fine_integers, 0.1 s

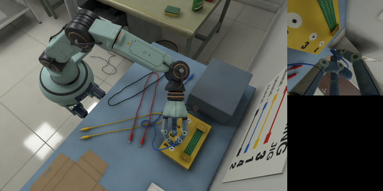R 683 -33 100, 44 -73 -52, 24 -46 85, 15, tips 0 28 101, 9 2 146, -9 1 146. Base. Camera 723 -209 744, -33 37 -87, 81 58 -6
68254,-3334,9961,20680,5425,3442,1539,0,2801,10145,946,224,14602,-926,132,14613,0,0,0

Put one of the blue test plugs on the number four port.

68255,-3333,9460,20681,5446,3437,29,0,2797,10075,27,83,14145,52,42,14160,12,-3,0
